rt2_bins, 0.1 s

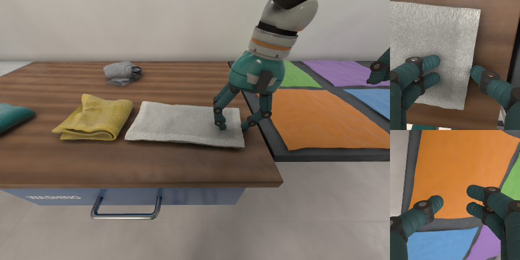R 394 -319 931, 42 4 -91, 85 33 40, 27, tips 0 -22 145, 12 22 147, -12 21 147. L 425 -90 822, 1 13 -99, -8 -99 -13, 35, tips 0 27 146, 12 -25 146, -12 -25 146. Base. Head 0 45. Camera 189 0 1034, 71 0 -71, 0 -100 0

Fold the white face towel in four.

0 128 128 128 128 128 128 202 128 128 128 128 128 128 128 128 128 128 128 127 128 128 128 185 128 128 128 128 128 128 128 128 128 128 128 128 128 128
